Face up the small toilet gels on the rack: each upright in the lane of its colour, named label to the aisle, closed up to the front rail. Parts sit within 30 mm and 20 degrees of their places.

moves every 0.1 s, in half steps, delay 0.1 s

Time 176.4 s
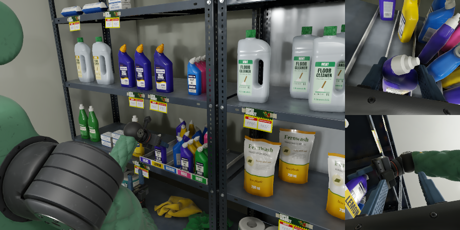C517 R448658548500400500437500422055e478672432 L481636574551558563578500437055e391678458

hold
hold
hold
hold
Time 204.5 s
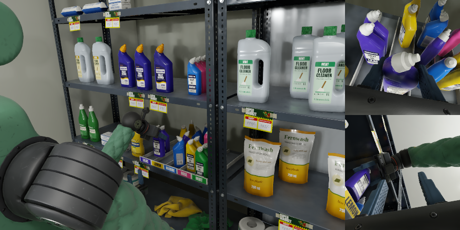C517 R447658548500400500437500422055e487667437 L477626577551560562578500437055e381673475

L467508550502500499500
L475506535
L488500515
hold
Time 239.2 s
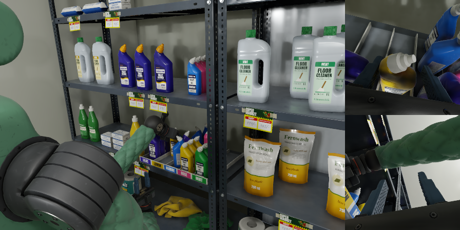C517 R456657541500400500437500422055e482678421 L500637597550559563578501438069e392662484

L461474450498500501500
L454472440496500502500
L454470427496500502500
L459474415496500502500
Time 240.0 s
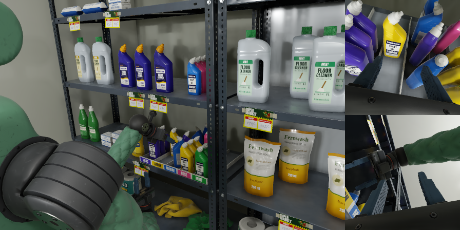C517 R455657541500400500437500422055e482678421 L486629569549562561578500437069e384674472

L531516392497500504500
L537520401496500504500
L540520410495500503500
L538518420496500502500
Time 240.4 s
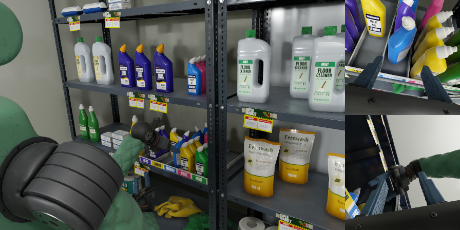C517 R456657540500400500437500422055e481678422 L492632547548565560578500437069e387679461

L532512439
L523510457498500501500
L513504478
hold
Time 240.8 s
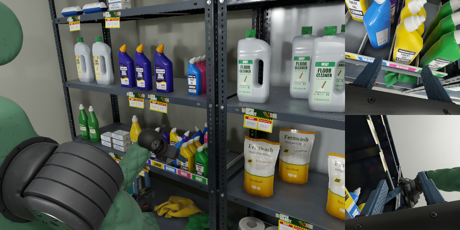C517 R456657540500400500437500422055e481678422 L498636535547566559578500437069e391681453

L497498499
hold
hold
hold
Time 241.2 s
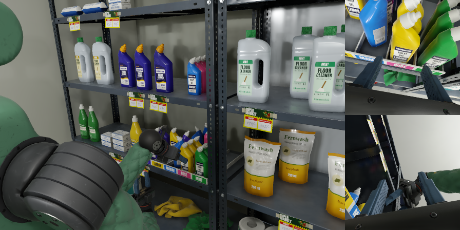C517 R456657540500400500437500422055e481678422 L500636533547567558578500437069e391681452

L497496499
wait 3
L510498515502500499500
L523500533505500497500
L537502546508500494500
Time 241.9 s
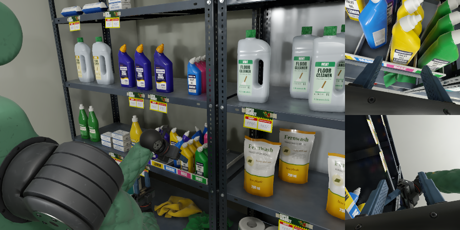C517 R456657540500400500437500422055e481678422 L501637536547566559578500437069e391680453

L543502554509500491500
L542500553508500494500
L533500544506500495500
L518498522504500496500
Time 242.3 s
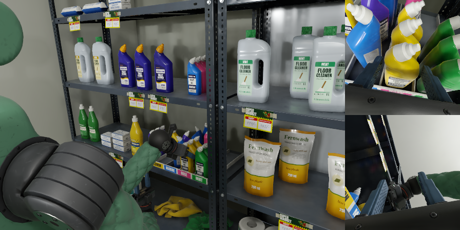C517 R456657541500400500437500422055e481678422 L509638545550561562578500437069e395677458

hold
L499494498
L497496499500500500460
L497496499500500500460
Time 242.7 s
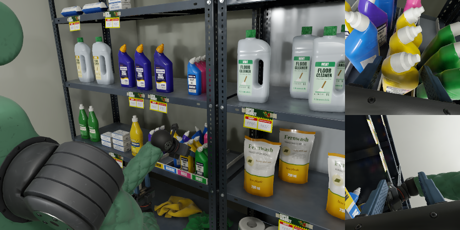C517 R456657540500400500437500422055e481678421 L512638549551559563578500437069e395676459

L497496499500500500460
L499496498500500500460
L499494498502500499490
L500476496503500496490
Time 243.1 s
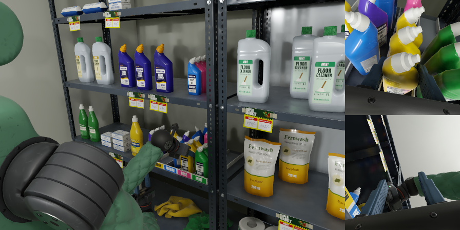C517 R456657541500400500437500422055e481678422 L512638549550559563578500437055e396676459

L496454493504500496490
L482442500
L463446512500502500500
L440460528496502502500
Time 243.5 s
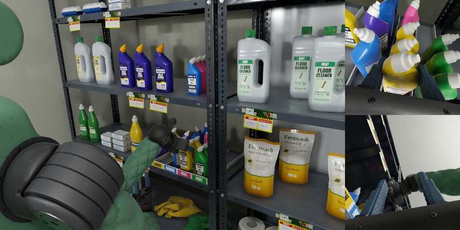C517 R456657540500400500437500422055e481678422 L509629549552557564578500437055e396675460

L423472543497500504500
L417482553497500504500
L424490554496500504500
L444494549
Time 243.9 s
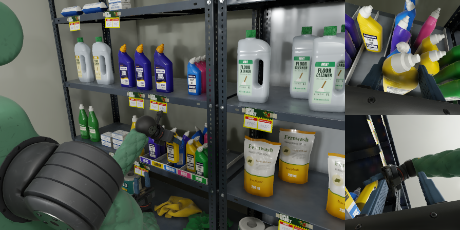C517 R456657541500400500437500422055e481678422 L494625558551560562577500437055e390674467

L464498540
L482498522
L494496505
hold
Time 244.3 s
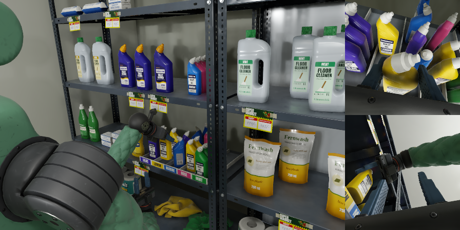C517 R456658541500400500437500422055e482678421 L488625566550561561577500437055e386673472

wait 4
L501498497
hold
L500496496
hold
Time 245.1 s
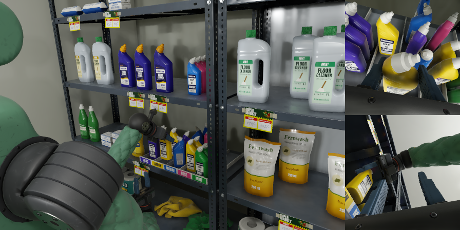C517 R456657541500400500437500422055e481678421 L488625566550561562577500437055e386673472

hold
L494500519
L490506539
R499498498 L494514559501500497500
L502520571
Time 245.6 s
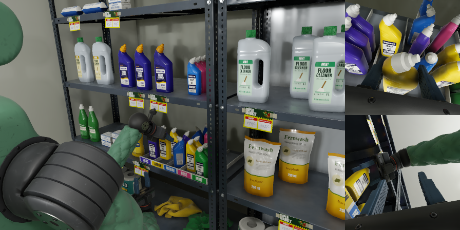C517 R456657540500400500437500422055e481678421 L487626569550561561577500437055e385673473

L516528571502498499500
L525534563504498498500
L529532548
L523526533
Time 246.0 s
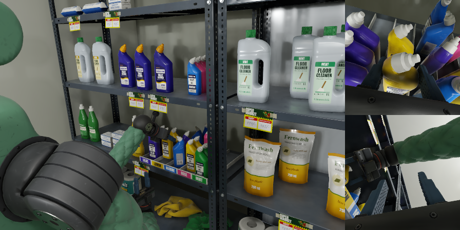C517 R456658541500400500437500422055e481678421 L490633585550559563578500437055e385669478

L514516515
L505508502500500500514
L501500497
hold
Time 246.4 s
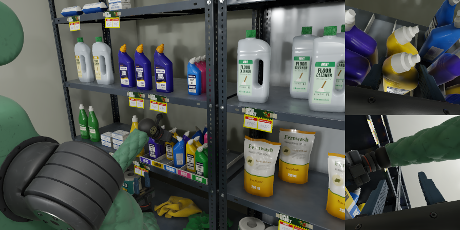C517 R456658541500400500437500422055e482678421 L493638590551559563578500437055e387668479

hold
hold
hold
hold
L489490483500502500500
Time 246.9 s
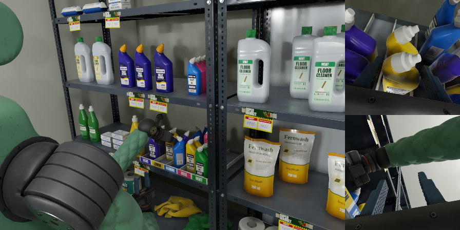C517 R456658541500400500437500422055e481678421 L493638590551559563578500437069e387668479

L478484471
L464482460498500501500
L458480452497500504500
L460480444
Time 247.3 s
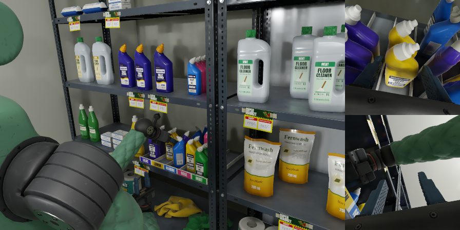C517 R456658541500400500437500422055e482678421 L489636584551560562578500437069e384671477

L470484437496500502500
L490490431496500502500
L511494425496500504500
L531500419
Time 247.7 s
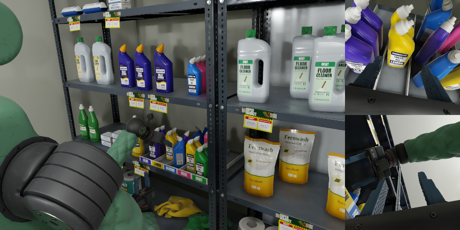C517 R455658540500400500437500422055e482678421 L483633572550562561577500437069e381675472

L546502418497500504500
L556506420497500504500
L561504426496500502500
L561506435496500502500e538496478
